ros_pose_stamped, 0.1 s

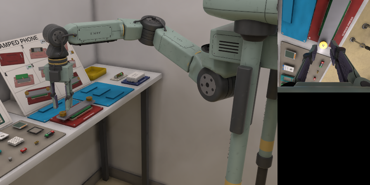R 709 245 899, 2 1 -100, -85 -52 -2, 36. Base. Camera -131 837 1332, 59 -72 -37, -78 -63 -2
pose: {position: {x: 0.7095, y: 0.2449, z: 0.8988}, orientation: {x: -0.871, y: 0.490, z: -0.006, w: 0.008}}
gripper: {position: 0.0362}
base: {forward: 0.0000, left: 0.0000, turn_left: 0.000}

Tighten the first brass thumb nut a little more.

pose: {position: {x: 0.6930, y: 0.2361, z: 0.9356}, orientation: {x: -0.870, y: 0.489, z: -0.032, w: 0.047}}
gripper: {position: 0.0702}
